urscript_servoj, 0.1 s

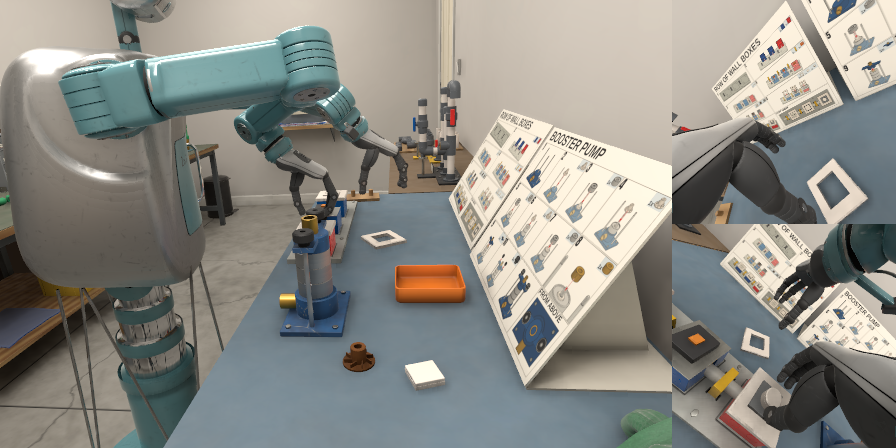R joints 106 11 -111 125 59 -96 137, 401 -42 110, 0 1 -100, 94 -35 0, 38, tips 15 20 124, 21 73 125, 4 73 125. L joints 95 5 -94 82 50 -86 88, 574 -11 136, -1 5 -100, -99 -16 0, 89, tips 15 5 124, 21 -99 125, 4 -99 125. Torso joints 275. Base. Camera 263 -971 382, 19 93 -31, 97 -22 -7
servoj([1.8533, 0.1948, -1.9310, 2.1776, 1.0260, -1.6820, 2.3877]) # right
rq_move(155) # right
set_thumb([0.015, 0.020, 0.124]) # right
set_index([0.021, 0.073, 0.125]) # right
set_middle([0.004, 0.073, 0.125]) # right
servoj([1.6665, 0.0948, -1.6353, 1.4277, 0.8722, -1.5058, 1.5337]) # left
rq_move(18) # left
set_thumb([0.015, 0.005, 0.124]) # left
set_index([0.021, -0.099, 0.125]) # left
set_middle([0.004, -0.099, 0.125]) # left
set_torso([0.275])
set_base([0.000, 0.000, 0.0000])

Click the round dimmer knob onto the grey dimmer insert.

servoj([1.8591, 0.1911, -1.9261, 2.1783, 1.0341, -1.6919, 2.3853]) # right
rq_move(154) # right
set_thumb([0.015, 0.021, 0.124]) # right
set_middle([0.005, 0.074, 0.125]) # right
